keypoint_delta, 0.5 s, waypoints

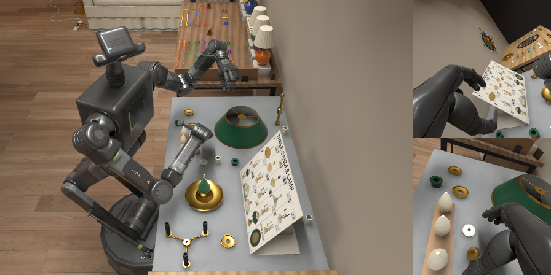R -48 1126 1161, -25 96 15, 41 -3 91, 96, tips 15 -12 123, 21 106 124, 4 106 125, -13 107 122, -28 104 102. L 91 855 1224, 15 82 -55, -27 57 78, 63, tips 15 -8 125, 24 -85 126, 6 -86 125, -10 -41 66, -21 -39 59. Base. Camera 1197, 0 69 73, 100 0 0

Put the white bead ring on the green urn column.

R501518542495494490490503493 L488508568508490475492483488t500500500i500500500m500500500r500500500l500500500 B500500500
